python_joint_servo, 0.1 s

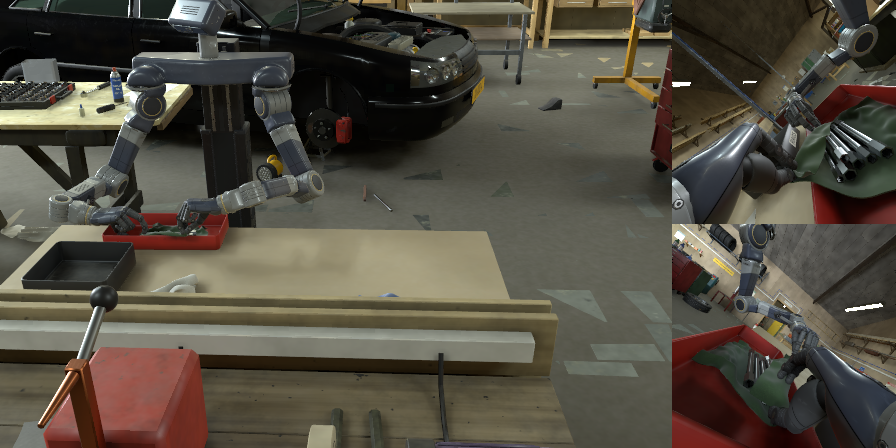R joints 59 34 -53 70 102 -100 -90, 433 -177 860, 0 63 -78, 1 78 63, 40, tips 15 19 125, 24 74 126, 6 75 125, -10 40 67, -21 39 59. L joints 39 34 -62 87 93 -62 -76, 480 -18 901, 21 -56 -80, 0 82 -57, 0, tips 16 -38 125, 26 -46 124, 6 -44 123, -10 -43 56, -22 -42 51. Torso joints 559. Base. Camera 2220 527 1744, -90 -5 -43, -5 100 -1
right.servo_j([1.023, 0.588, -0.923, 1.229, 1.784, -1.738, -1.576])
right.gripper.move(0.040)
right.move_thumb(0.015, 0.019, 0.125)
right.move_index(0.024, 0.074, 0.126)
right.move_middle(0.006, 0.075, 0.125)
right.move_ring(-0.010, 0.040, 0.067)
right.move_little(-0.021, 0.039, 0.059)
left.servo_j([0.689, 0.596, -1.087, 1.515, 1.620, -1.075, -1.319])
left.gripper.move(0.000)
left.move_thumb(0.016, -0.038, 0.125)
left.move_index(0.026, -0.046, 0.124)
left.move_middle(0.006, -0.044, 0.123)
left.move_ring(-0.010, -0.043, 0.056)
left.move_little(-0.022, -0.042, 0.051)
torso.move(0.559)
base.move(0.000, 0.000, 0.000)

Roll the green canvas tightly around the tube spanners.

right.move_ring(-0.011, 0.040, 0.066)
left.gripper.move(0.001)
left.move_thumb(0.018, -0.067, 0.113)
left.move_index(0.019, -0.036, 0.119)
left.move_middle(0.004, -0.035, 0.117)
